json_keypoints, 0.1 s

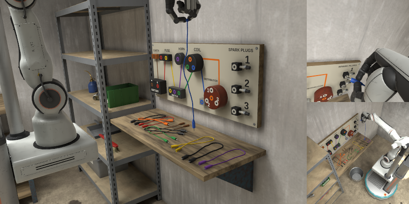R 631 -111 1328, 37 8 -92, 72 -65 24, 0, tips 24 53 154, 26 78 157, 9 64 89, -15 61 79, -31 59 72. Base. Camera -118 -1049 1315, 49 83 -26, 85 -52 -7
{"arm": {"points": [585.9, -120.2, 1438.8, 623.4, -104.3, 1325.5, 637.9, -117.3, 1330.2], "thumb": [24.4, 52.9, 154.4], "index": [26.4, 78.2, 156.7], "middle": [9.3, 64.1, 89.1], "ring": [-14.8, 61.0, 79.4], "little": [-31.1, 59.2, 72.4]}, "base": [0.0, 0.0, 0.000]}

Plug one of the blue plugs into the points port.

{"arm": {"points": [585.9, -120.1, 1438.9, 623.4, -104.3, 1325.6, 637.8, -117.3, 1330.3], "thumb": [26.3, 77.7, 139.5], "index": [31.2, 54.2, 140.6], "middle": [9.3, 64.1, 89.0], "ring": [-15.1, 61.5, 78.9], "little": [-30.4, 59.1, 72.4]}, "base": [0.1, 0.1, 0.000]}
